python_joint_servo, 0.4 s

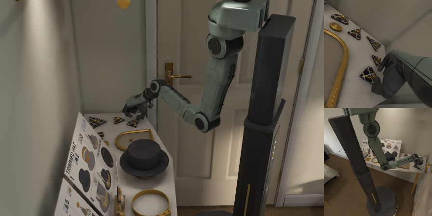R joints 24 4 98 18 -64 -37, 588 -153 30, 9 -10 -99, 99 15 7, 10, tips 22 35 129, 24 77 130, 8 52 90, -13 49 80. Torso joints 688. Base. Camera -351 1535 1307, 35 -77 -53, -91 -42 0
arm.servo_j([0.424, 0.064, 1.709, 0.318, -1.116, -0.653])
arm.gripper.move(0.010)
arm.move_thumb(0.022, 0.035, 0.129)
arm.move_index(0.024, 0.077, 0.130)
arm.move_middle(0.008, 0.052, 0.090)
arm.move_ring(-0.013, 0.049, 0.080)
torso.move(0.688)
base.move(0.000, 0.000, 0.000)

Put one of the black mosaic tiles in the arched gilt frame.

arm.servo_j([0.424, 0.061, 1.687, 0.322, -1.092, -0.662])
arm.move_thumb(0.022, 0.036, 0.128)
base.move(0.000, 0.000, 0.001)
